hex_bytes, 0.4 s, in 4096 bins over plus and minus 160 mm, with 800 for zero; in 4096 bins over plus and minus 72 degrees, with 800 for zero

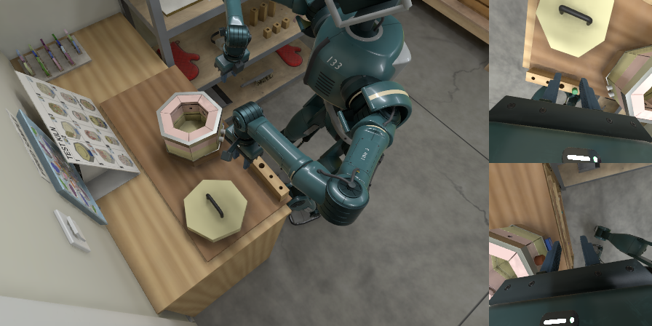R -41 877 800, -14 98 16, 78 1 63, 37. L 5 859 452, -7 100 -5, -68 -1 74, 36. Base. Camera 1872, 1 89 46, 100 -2 0

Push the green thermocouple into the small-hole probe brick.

3B35F97D891C903481A8E96B4CE90C80578E804ACE800800800
